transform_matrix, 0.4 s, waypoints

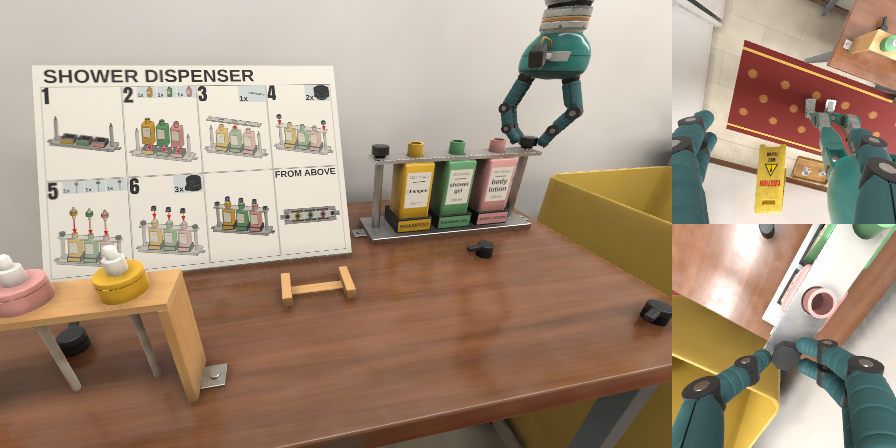R 513 -576 161, 1 0 -100, 95 31 1, 24, tips 0 -21 146, 12 20 147, -12 21 147. L 343 380 351, 0 0 -100, 0 -100 0, 126, tips 0 75 145, 12 -74 147, -12 -74 147. Base. Head -27 27. Camera 190 -42 263, 79 -40 -45, -45 -89 0
right matrix: -0.306 0.952 0.012 0.513 0.952 0.306 0.000 -0.576 -0.003 0.011 -1.000 0.161; gripper: 0.024; thumb: 0.000 -0.021 0.146; index: 0.012 0.020 0.147; middle: -0.012 0.021 0.147
left matrix: 1.000 0.000 0.000 0.343 0.000 -1.000 -0.001 0.380 0.000 0.001 -1.000 0.351; gripper: 0.126; thumb: 0.000 0.075 0.145; index: 0.012 -0.074 0.147; middle: -0.012 -0.074 0.147
base: 0.000 0.000 0.000
head: -0.471 0.472

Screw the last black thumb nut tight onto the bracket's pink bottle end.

right matrix: -0.919 0.394 0.008 0.513 0.394 0.919 -0.002 -0.576 -0.008 0.001 -1.000 0.161; gripper: 0.032; thumb: 0.000 -0.026 0.146; index: 0.012 0.024 0.147; middle: -0.012 0.024 0.147
left matrix: 1.000 0.000 0.000 0.343 0.000 -1.000 0.000 0.380 0.000 0.000 -1.000 0.351
